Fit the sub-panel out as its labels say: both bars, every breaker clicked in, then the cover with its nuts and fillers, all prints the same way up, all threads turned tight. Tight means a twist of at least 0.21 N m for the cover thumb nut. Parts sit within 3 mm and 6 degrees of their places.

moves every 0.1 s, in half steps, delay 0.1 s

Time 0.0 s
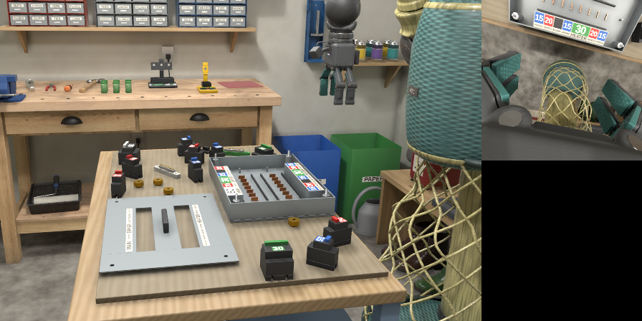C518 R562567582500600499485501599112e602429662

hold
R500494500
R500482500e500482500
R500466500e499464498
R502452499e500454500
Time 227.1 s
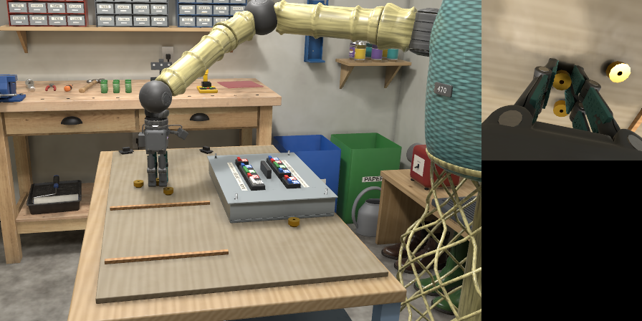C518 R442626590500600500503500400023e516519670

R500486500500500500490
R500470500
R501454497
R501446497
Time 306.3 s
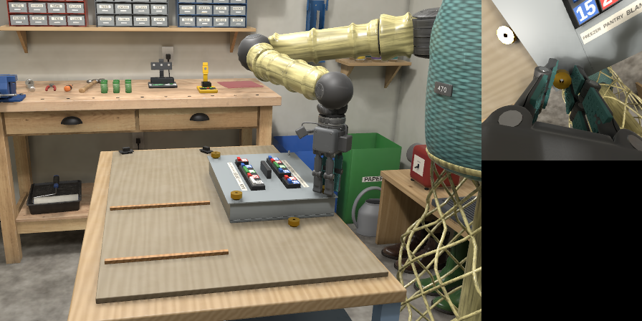C518 R551612543499600500561500579023e511546655

hold
hold
R500500500500500500500
hold
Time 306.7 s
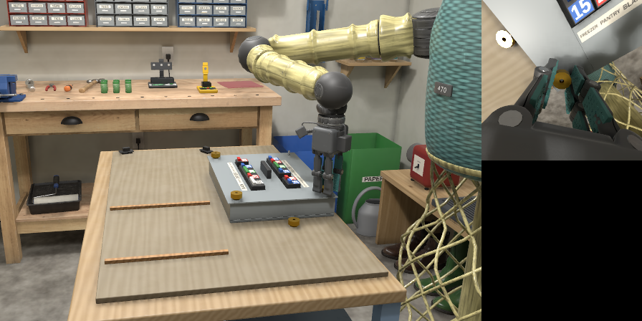C518 R551612543500600500564500577023e512547656

hold
hold
R499500498500474500512
R501500497500446500500e496484495
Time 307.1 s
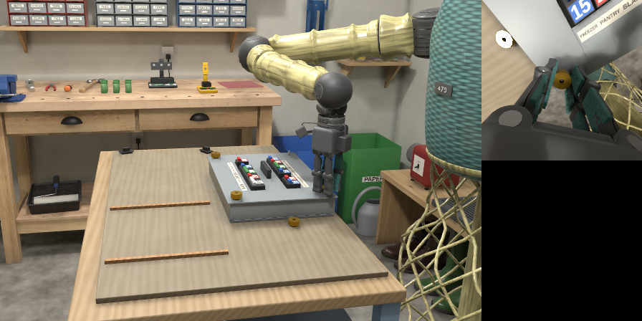C518 R551612543500600500562500578024e512547656

R502500499498422501500e499484496
R500500500498404501500e497478499
R500500500500396500500e495476498
R500500500500394500500e496476495
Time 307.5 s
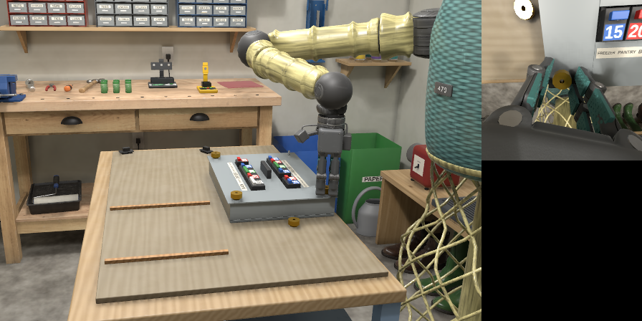C518 R551612543500600499506501600036e511543655

R500500500500396500500e497478497
R500498500500396500500e497480497
R502500499500396500500
R502498499498396501500e497474497
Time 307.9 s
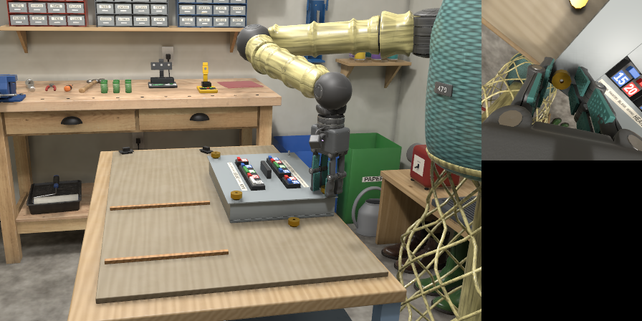C518 R551612543500600500434500575036e510539655

R500498500498396501500e499480498
R500498500500396500500e497480497
R500500500500394500500e497476491
R500502500500394500500e497478492
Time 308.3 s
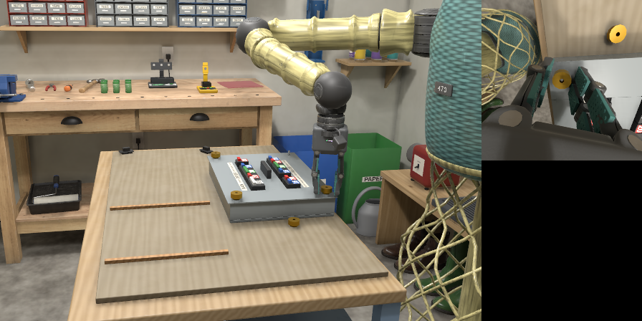C518 R551612543500600499400501507036e510533654

R499498498498396501500e499480492
R502500499500396500500e497484492
R501500502500396500500
R500498500498394501500e497476492
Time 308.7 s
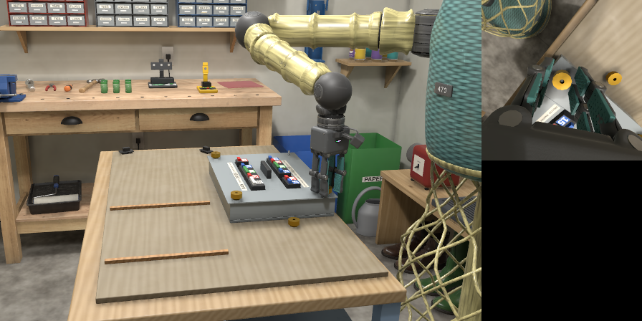C518 R551612543501600500424500435036e509529652

R500498500498396501500e499484496
R500498500500396500500
R500500500500396500500e499480490
R501502497500394500500e498488494
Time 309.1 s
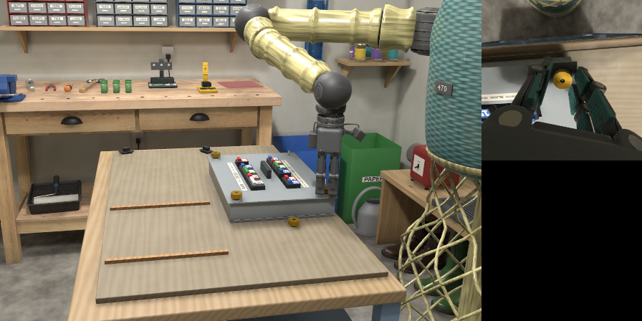C518 R551612543500600500492500400036e509524651

R499498498498394501500
R500498500498396501500e500480494
R501498502500396500500e500484494
R502500499500396500500e499484492
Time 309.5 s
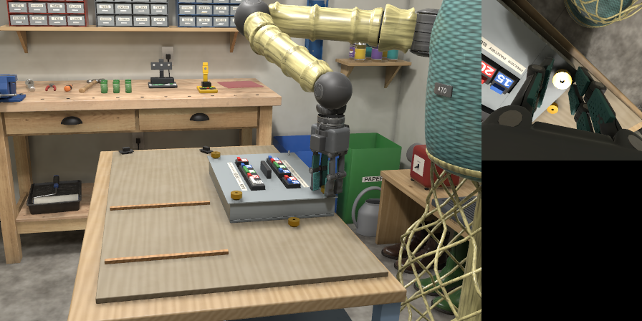C518 R551612543500600500565500424036e508520649

R500500500500396500500e499480496
R500500500500408500500
R500498500500428500486e499486498
R502500499500474500500
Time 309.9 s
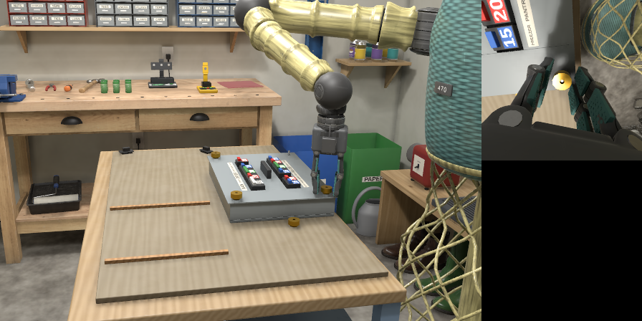C518 R551612543500600500599500484036e508516648

R502502499500524500500
R500500500500566500500e500512506
R500500500500592500500e501520508
R500500500502602499496e500522506
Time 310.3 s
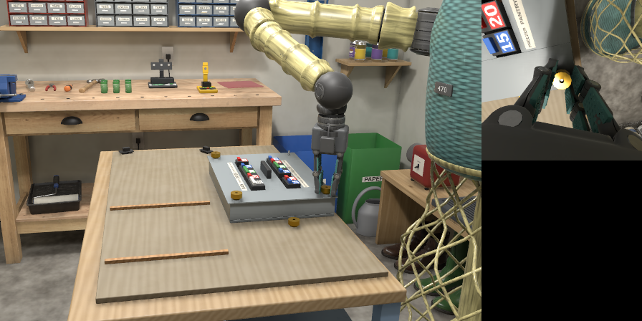C518 R551611542500600500592500461024e508516648

R500500500502606499500e500522506
R500500500500606500500e502520506
R500500500500604500500e502518506
R500500500500604500500e502518506
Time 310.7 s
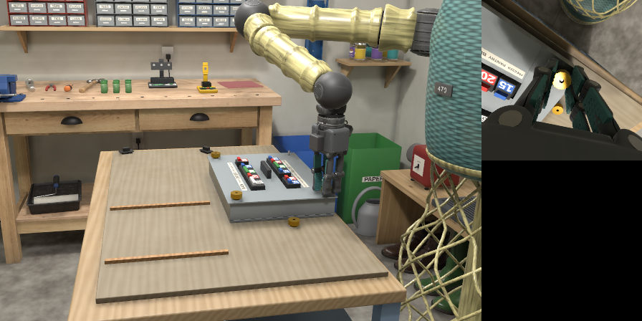C518 R551612542500600500547500412024e508521650

R500500500500604500500e503524508
R500500500502606499500
R500500500502604499500e499518504
R500500500502604499500e502522506
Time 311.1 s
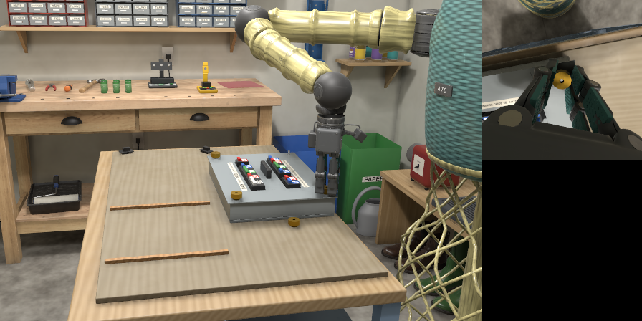C518 R551612542501600500462500407024e509525651

R500500500500606500500e504526505
R500500500502606499500
R500500500502606499500e502524506
R500500500502604499500
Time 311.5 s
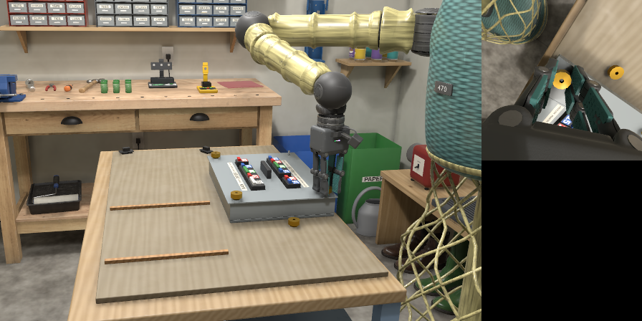C518 R551612542500600499408500461024e509529652

R500500500500604500500e503522508
R500500500500604500500e504524505
R500500500500604500500e504524505
R500500500500604500500e504524505
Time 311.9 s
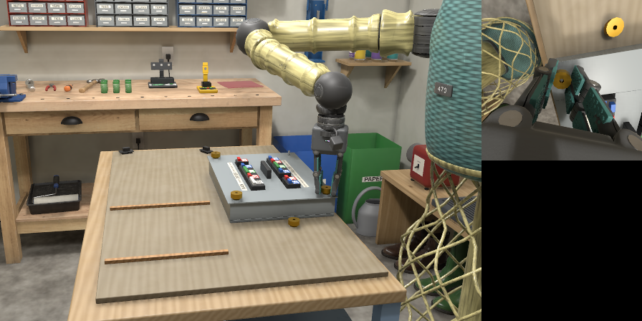C518 R551612543500600499404500527024e510534654

R500500500500606500500
R500500500502604499500e503522501
R499500498501604497500
R499500498500604500500e504528505
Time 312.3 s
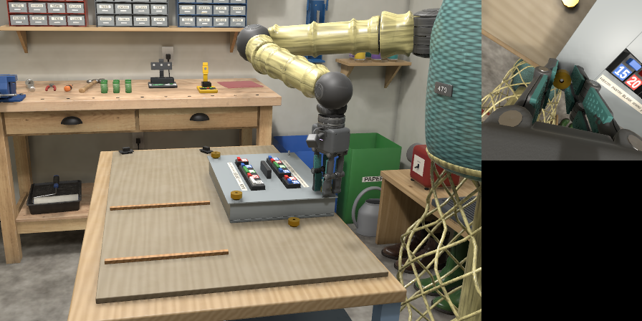C518 R551612543500600500459500591024e510539655

R502500499500604500500
R501500497500604500500e504526505
R501500497500598500500
R501500497500580500500e503522503
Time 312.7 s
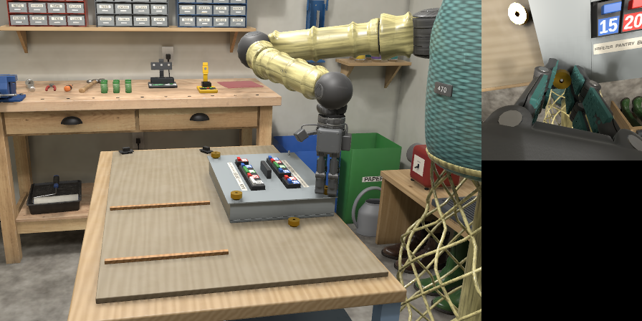C518 R551612543500600500526500596024e511544655

R499500498500554500500
R499500498500526500500
hold
hold
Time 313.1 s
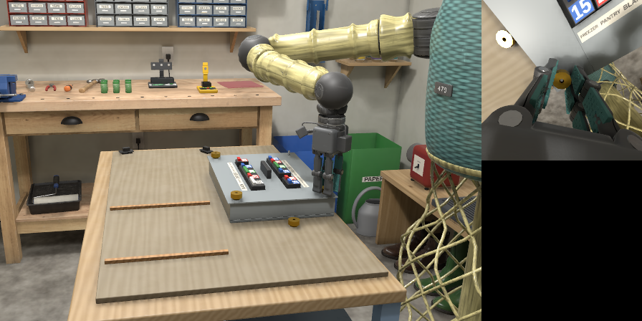C518 R551612543499600500564501577024e512547656

R502500499500476500511
R502500499500450500500e498492501
R502500499500424500500
R500500500500404500500e497480497
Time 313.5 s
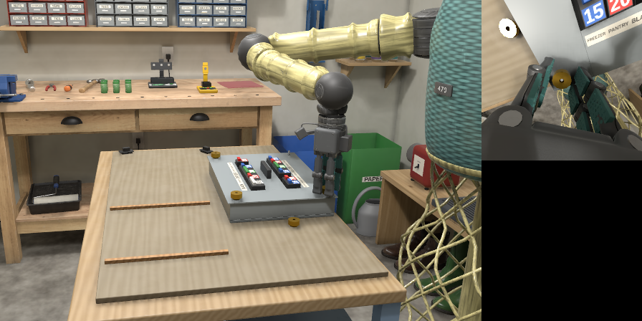C518 R551612543500600500544500590035e511546655

R499498498500396500500e496480499
R500500500500394500500
R500500500500394500500e496476495
R502498499500396500500
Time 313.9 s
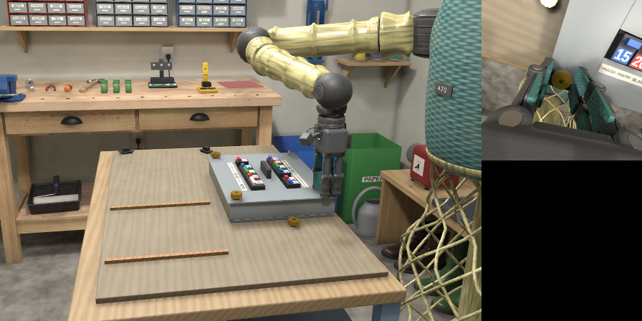C518 R551612543500600499468500595035e511540655

R502500499500396500500e496478499
R500498500498396501500e499482498
R500500500500396500500e497484499
R500500500500394500500
